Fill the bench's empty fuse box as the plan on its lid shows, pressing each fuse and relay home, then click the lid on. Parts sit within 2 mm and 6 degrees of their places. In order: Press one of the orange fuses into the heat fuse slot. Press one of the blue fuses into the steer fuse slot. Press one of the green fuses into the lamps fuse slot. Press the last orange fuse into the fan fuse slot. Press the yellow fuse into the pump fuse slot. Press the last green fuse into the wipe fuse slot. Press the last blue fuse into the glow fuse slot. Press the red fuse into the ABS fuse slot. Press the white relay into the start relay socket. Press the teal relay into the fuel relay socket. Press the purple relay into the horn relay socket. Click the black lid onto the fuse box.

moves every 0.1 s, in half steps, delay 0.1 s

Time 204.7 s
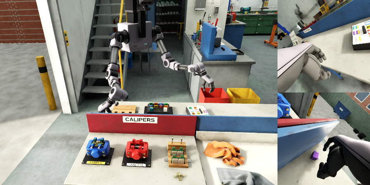C527 R432706553500600500403500475024t515520609i523574610m505543574r489540566l473537560e439654640 L646695636504599489434510574039t515481624i523426625m505426625r489460566l473462559e571654716

hold
R498500499498500499500
R491504495489502496500
R485508488480502490500
R480512486476504489500
R480512484475504488500
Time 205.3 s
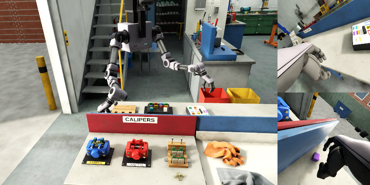C527 R430707551503600493403501476024t515520609i523574610m505543574r489540566l473537560e436655641 L646695636504599489434510574039t515481624i523426625m505426625r489460566l473462559e571654716

R489526489483502494500
R495540496493500497500
R502552501
R500552500
R499544502
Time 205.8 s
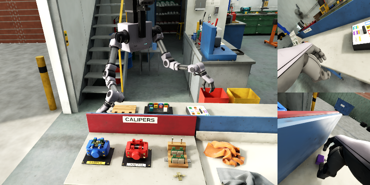C527 R428715548508598481403504477024t515520609i523574610m505543574r489540566l473537560e433656644 L646695636504599489434510574039t515481624i523426625m505426625r489460566l473462559e571654716

R500528500
hold
R500504500
hold
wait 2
Rt500502500i500498500 L494498498497502501500
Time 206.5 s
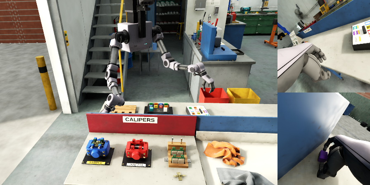C527 R428721549508598481403504477024t515520609i523574610m505543574r489540566l473537560e437656643 L646695636504599489434510574039t515481624i523426625m505426625r489460566l473462559e571654716

Rt500505500i499494500 L486494497497506503500
L479490494493510506500
Ri499494500 L473488492491512507500
Ri499494500 L472488494490512509500
Rt500501500i499494500 L471488493490512509500
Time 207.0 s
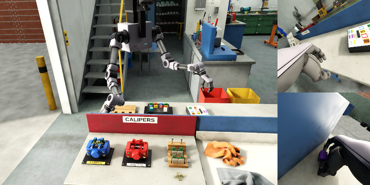C527 R428721549508598481403504477016t515524609i523567610m505543574r489540566l473537560e437656643 L642693635500599485438512578039t515481624i523426625m505426625r489460566l473462559e570655717

Ri500499500 L471486491492514510500
Rt501502499i500497498m500500499r500500499l500500499 L471486491492514510500
Rt501506497i500494496m500500497r500500497l500500498 L473486492490514509500
Rt501509497i499490495l500500497 L472488494490512509500
R502502505506500502500i499491496m500500497r500500497 L471488493490512509500
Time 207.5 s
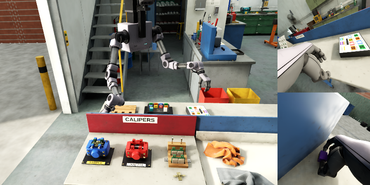C527 R428721549508598481403504477013t516525608i522564610m505544573r489540565l473537559e437656643 L634689633490597477447514583039t515481624i523426625m505426625r489460566l473462559e569657720

R503502508511500504500t501510497i499489495m500500497r500500497l500500498 L471488491490512509500
R506500513518500509500m500500497l500500498 L471488491490514509500
R506500517522500510500m500500497r500500497l500500498 L471488491490514509500
R506500517522500509500m500500497r500501497l500500498 L471486491490514509500
R504498512517500506500 L471486491490514509500
